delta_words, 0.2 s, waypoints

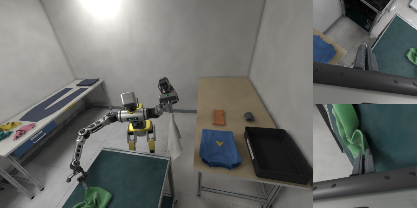R -660 1047 574, 53 54 -65, -34 84 42, 3. L 21 570 785, 12 72 -68, -98 0 -17, 4. Base. Camera 1913, -7 54 84, 99 13 0

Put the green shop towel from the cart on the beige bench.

R up 10 tipnear 1 ccw 1 tipright 1 close 1 L left 1 up 1 away 1 tipaway 0 close 2 B500500500
